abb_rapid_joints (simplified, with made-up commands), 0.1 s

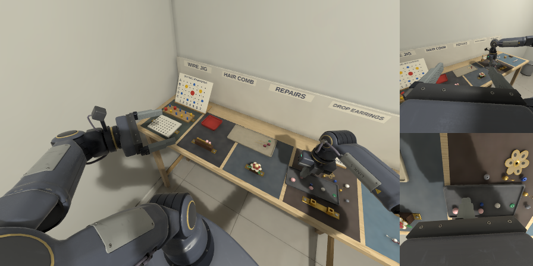R joints 3 68 52 65 115 -83 29, 574 -23 33, 0 0 -100, 36 -93 0, 0. L joints 39 -41 -46 126 50 89 59, 183 366 321, 95 -30 -11, -32 -94 -12, 110. Torso joints 481. Base. Camera 28 57 645, 48 49 -73, 71 -70 0
T_ROB_R: MoveAbsJ [3.3,68.3,51.6,65.2,114.7,-83.1,28.9], v10, fine, tool0;
T_ROB_R: g_MoveTo 0.0;
T_ROB_L: MoveAbsJ [38.8,-40.5,-46.2,125.8,50.3,88.6,59.3], v10, fine, tool0;
T_ROB_L: g_MoveTo 110.0;
Set_torso [481.1];
Set_base [0.0,0.0,0.0];

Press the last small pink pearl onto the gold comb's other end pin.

T_ROB_R: MoveAbsJ [3.3,67.7,51.8,65.7,115.0,-83.5,29.1], v50, fine, tool0;
T_ROB_R: g_MoveTo 19.0;
Set_base [-0.2,0.0,0.0];
